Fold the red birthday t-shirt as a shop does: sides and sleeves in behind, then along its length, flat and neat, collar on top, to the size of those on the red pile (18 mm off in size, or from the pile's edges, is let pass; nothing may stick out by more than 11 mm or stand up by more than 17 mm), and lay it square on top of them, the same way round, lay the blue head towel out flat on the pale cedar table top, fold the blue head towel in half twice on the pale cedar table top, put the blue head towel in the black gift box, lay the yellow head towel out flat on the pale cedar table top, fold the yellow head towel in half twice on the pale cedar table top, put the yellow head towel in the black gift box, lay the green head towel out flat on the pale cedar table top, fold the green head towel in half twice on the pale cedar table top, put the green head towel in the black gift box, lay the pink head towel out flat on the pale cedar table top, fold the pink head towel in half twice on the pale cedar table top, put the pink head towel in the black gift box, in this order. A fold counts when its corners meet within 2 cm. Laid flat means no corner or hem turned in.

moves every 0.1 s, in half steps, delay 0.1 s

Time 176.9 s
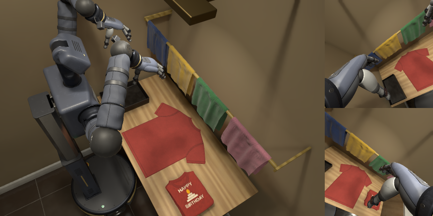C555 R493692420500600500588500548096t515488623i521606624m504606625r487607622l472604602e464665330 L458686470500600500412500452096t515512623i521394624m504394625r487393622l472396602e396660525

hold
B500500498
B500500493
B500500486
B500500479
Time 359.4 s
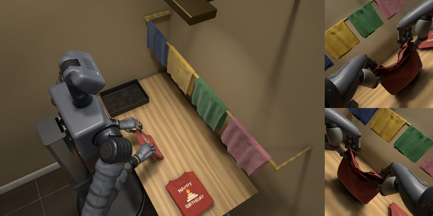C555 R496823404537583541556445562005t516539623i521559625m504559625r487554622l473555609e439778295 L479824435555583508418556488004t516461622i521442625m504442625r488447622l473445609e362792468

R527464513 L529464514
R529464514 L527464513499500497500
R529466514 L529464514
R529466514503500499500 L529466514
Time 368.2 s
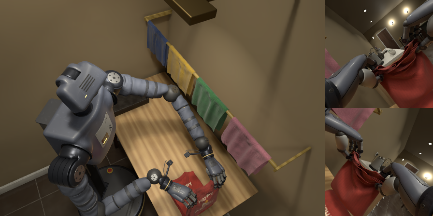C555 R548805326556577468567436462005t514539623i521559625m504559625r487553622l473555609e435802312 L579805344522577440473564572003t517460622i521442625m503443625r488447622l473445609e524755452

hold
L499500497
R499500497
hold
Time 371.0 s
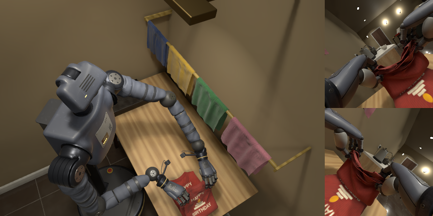C555 R542831336549581467567441455005t513539623i521558625m504559625r487553622l473555609e433804319 L573831354516580443478560577003t517460622i521442625m504443625r488448622l473445609e519765450

R487524523 L487526523502504501500
R486526525502504501500 L487524523502504501500
R485526522501504503500 L487524523504504502500
R487524523 L487524523
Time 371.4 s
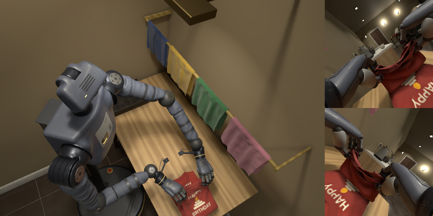C555 R540836341547581466567442453005t513539623i521558625m504559625r487553622l473555609e432805324 L570836358514581444479558579003t517460622i521442625m504443625r488448622l473445609e518766452

R487524523501502503500 L486524525502504501500
R487524523504504502500 L485526524502504501500
R486524525504504502500 L487524523503504499500
R486524525501504503500 L487524523
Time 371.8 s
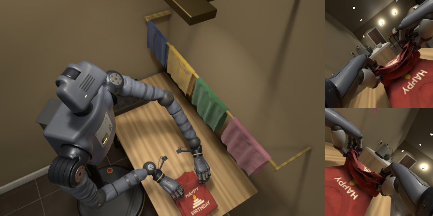C555 R537841345546582466566443451005t513539623i521558625m504559625r487553622l473555609e432805327 L568841363513582445481557580003t517460622i521442625m504443625r488448622l473445609e517767454

R486524525 L487524523502502501500
R487524523501504503500 L487524523504504502500
R488522521 L488520521
R490518517502502501500e505498509 L490518517502502501500
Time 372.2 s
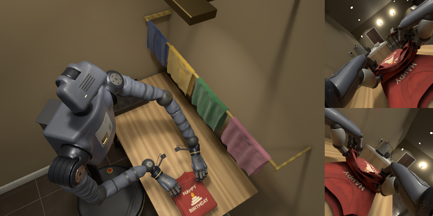C555 R534847351543583466566445449005t513539623i521558625m504559625r487553622l473555609e432805333 L565846368511583446483555581003t517460622i521442625m504443625r488448622l473445609e515769456

R492514512502502501500e508498502 L492514512502502501500
R497508507e510498498 L494510508
R497504505e505500498
hold
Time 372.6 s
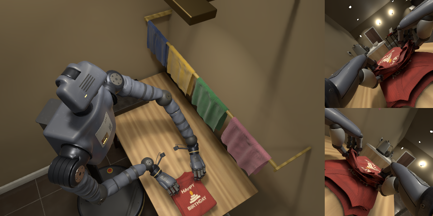C555 R533849353542584466566445448005t513539623i521558625m504559625r487553622l473555609e433804333 L563849370510584446483555582003t517460622i521442625m504443625r488448622l473445609e514770456

hold
hold
R499500502 L499502502
R498502504 L498502504500502500500
